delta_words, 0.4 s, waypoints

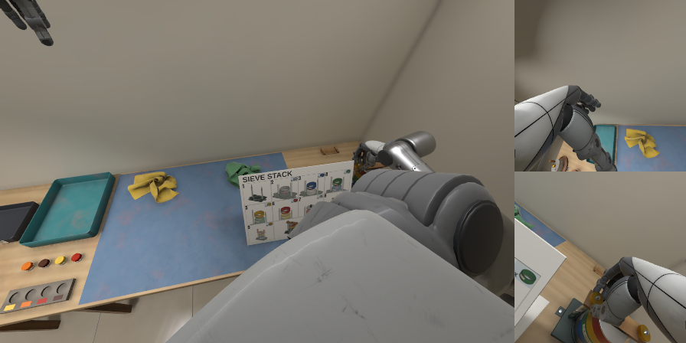R 423 600 509, 0 100 0, -21 0 98, 18, tips 16 33 134, 26 69 135, 6 66 135, -12 63 131. L -397 113 428, 0 100 0, 69 0 -73, 104, tips 9 10 133, 25 -112 135, 6 -113 135, -11 -113 131. Base. Head -43 52. Camera 783, 0 79 62, 100 0 0

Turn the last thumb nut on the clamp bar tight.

R left 2 cw 21 close 15t503530488i497482494m500491497r500500500 L right 0 tipaway 0 B500500500
